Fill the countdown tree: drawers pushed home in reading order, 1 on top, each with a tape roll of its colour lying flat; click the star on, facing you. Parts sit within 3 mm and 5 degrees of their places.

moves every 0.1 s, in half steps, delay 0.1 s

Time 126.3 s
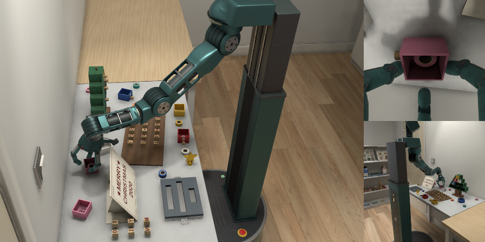C539 R416791532469595491481485403050t500461652i534519652m481511648e486731557

Rt500499500i501501500m497502500
Rt500498500i501501500m497502500
Rt500495500i504503500m493504502
Rt500493500i506503500m485508503
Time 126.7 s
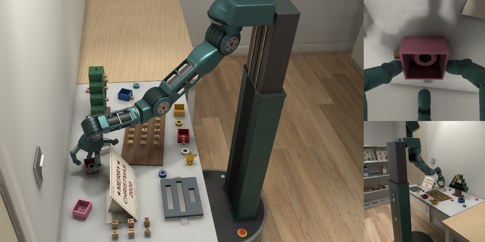C539 R416791532469595491481485403055t500459652i536521652m479512648e486731557

Rt500496500i504502500m486508503
Rt500500501i501500500m489506502
Rt500502500
Rm497502501
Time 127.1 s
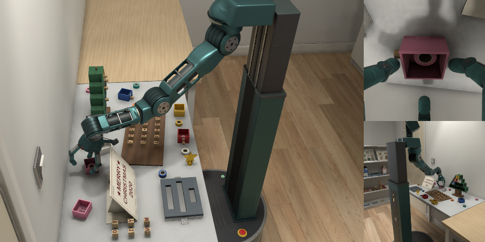C539 R416791532469595491481485403073t500453653i540523652m464521652e486731557

hold
hold
R503488501t500501500i499499500m502499500
R508476504t500505499i493496499m507496498
R508466510497490493500t500502500i498499500m501499500
